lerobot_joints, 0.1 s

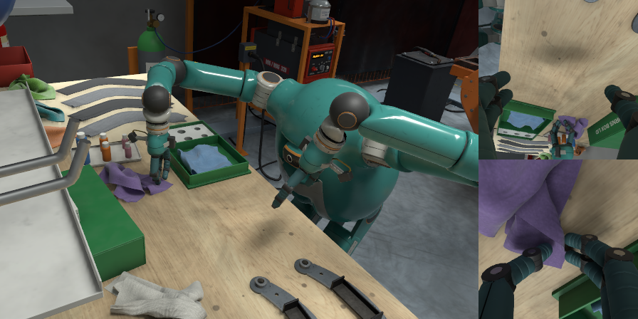R joints 116 63 -73 96 -80 94 14, 538 -162 21, 0 1 -100, -70 -71 0, 13, tips 0 -15 146, 12 15 147, -12 15 147. L joints 145 100 -89 123 -53 80 70, 400 212 151, 10 -35 -93, 97 26 0, 109, tips 0 64 146, 12 -62 147, -12 -62 147. Torso joints 376. Base. Camera 978 697 654, -56 -66 -51, -79 61 7
{"right_j1.pos": 115.6, "right_j2.pos": 63.1, "right_j3.pos": -72.6, "right_j4.pos": 95.6, "right_j5.pos": -80.3, "right_j6.pos": 93.6, "right_j7.pos": 13.9, "right_grip.pos": 11, "right_thumb_x.pos": 0.0, "right_thumb_y.pos": -15.4, "right_thumb_z.pos": 145.5, "right_index_x.pos": 11.5, "right_index_y.pos": 15.0, "right_index_z.pos": 147.0, "right_middle_x.pos": -11.5, "right_middle_y.pos": 15.1, "right_middle_z.pos": 146.8, "left_j1.pos": 145.0, "left_j2.pos": 99.9, "left_j3.pos": -88.7, "left_j4.pos": 122.8, "left_j5.pos": -52.7, "left_j6.pos": 80.2, "left_j7.pos": 69.9, "left_grip.pos": 87, "left_thumb_x.pos": 0.0, "left_thumb_y.pos": 64.1, "left_thumb_z.pos": 145.8, "left_index_x.pos": 11.5, "left_index_y.pos": -62.4, "left_index_z.pos": 146.8, "left_middle_x.pos": -11.5, "left_middle_y.pos": -62.4, "left_middle_z.pos": 147.0, "t1.pos": 375.5, "forward.pos": 0.0, "left.pos": 0.0, "turn_left.pos": 0.0}

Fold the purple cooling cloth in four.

{"right_j1.pos": 115.7, "right_j2.pos": 62.8, "right_j3.pos": -72.6, "right_j4.pos": 95.1, "right_j5.pos": -80.3, "right_j6.pos": 93.6, "right_j7.pos": 13.7, "right_grip.pos": 4, "right_thumb_x.pos": 0.0, "right_thumb_y.pos": -10.9, "right_thumb_z.pos": 144.9, "right_index_x.pos": 11.5, "right_index_y.pos": 11.1, "right_index_z.pos": 146.6, "right_middle_x.pos": -11.5, "right_middle_y.pos": 11.7, "right_middle_z.pos": 146.4, "left_j1.pos": 145.0, "left_j2.pos": 99.9, "left_j3.pos": -88.7, "left_j4.pos": 122.8, "left_j5.pos": -52.7, "left_j6.pos": 80.2, "left_j7.pos": 69.9, "left_grip.pos": 87, "left_thumb_x.pos": 0.0, "left_thumb_y.pos": 64.0, "left_thumb_z.pos": 145.8, "left_index_x.pos": 11.5, "left_index_y.pos": -62.8, "left_index_z.pos": 146.7, "left_middle_x.pos": -11.5, "left_middle_y.pos": -62.8, "left_middle_z.pos": 146.9, "t1.pos": 375.5, "forward.pos": 0.0, "left.pos": 0.0, "turn_left.pos": 0.0}
